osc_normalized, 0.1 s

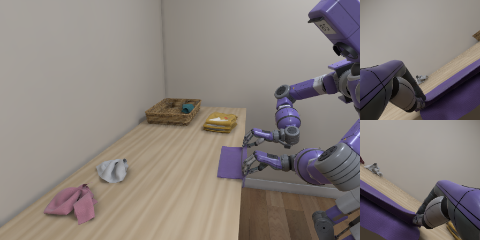R 494 -115 833, 70 0 -71, 71 0 70, 0, tips 17 41 125, 17 52 126, 4 45 124, -12 47 122. L 486 132 833, 70 0 -71, -71 0 -70, 0, tips 10 -37 125, 18 -46 124, 5 -50 126, -13 -47 122. Base. Camera 495 1039 1333, 27 -91 -30, -96 -27 -3

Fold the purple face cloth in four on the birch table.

[-0.004, -0.001, -0.002, 0.000, 0.000, 0.000, 1.00, 0.000, 0.000, 0.000, 0.000, 0.000, 0.000, 0.000, 0.000, 0.000, 0.000, 0.000, 0.000, 0.000, 0.000, 0.000, 0.000, 0.000, 0.000, 0.99, 0.000, 0.000, 0.000, 0.000, 0.000, 0.000, 0.000, 0.000, 0.000, 0.000, 0.000, 0.000, 0.000, 0.000, 0.000]
